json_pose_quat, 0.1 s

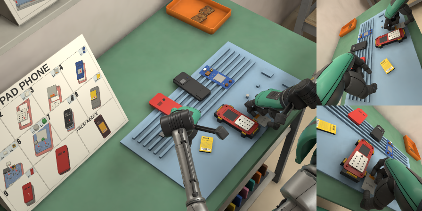R 314 -39 5, 0 0 -100, 100 -4 0, 24, tips 16 19 107, 16 73 108, 6 43 74, -10 41 66, -21 39 60. L 406 193 90, 0 0 -100, -42 91 0, 15, tips 16 -25 124, 15 -68 126, 6 -43 74, -10 -40 66, -21 -39 60. Base. Camera -29 835 1180, 41 -48 -78, -77 -64 -1
{"right": {"position": [0.314, -0.039, 0.005], "rotation": [0.001, 0.720, 0.694, 0.001], "gripper": 0.024, "thumb": [0.016, 0.019, 0.107], "index": [0.016, 0.073, 0.108], "middle": [0.006, 0.043, 0.074], "ring": [-0.010, 0.041, 0.066], "little": [-0.021, 0.039, 0.060]}, "left": {"position": [0.406, 0.193, 0.090], "rotation": [0.002, -0.216, 0.976, -0.002], "gripper": 0.015, "thumb": [0.016, -0.025, 0.124], "index": [0.015, -0.068, 0.126], "middle": [0.006, -0.043, 0.074], "ring": [-0.010, -0.040, 0.066], "little": [-0.021, -0.039, 0.060]}, "base": [0.000, 0.000, 0.000]}

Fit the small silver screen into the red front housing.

{"right": {"position": [0.314, -0.040, 0.005], "gripper": 0.021, "thumb": [0.016, 0.021, 0.106], "index": [0.017, 0.071, 0.107], "middle": [0.006, 0.043, 0.071], "ring": [-0.010, 0.041, 0.063], "little": [-0.021, 0.039, 0.058]}, "left": {"position": [0.407, 0.192, 0.090], "thumb": [0.016, -0.026, 0.124], "index": [0.016, -0.068, 0.125], "middle": [0.006, -0.043, 0.075]}}
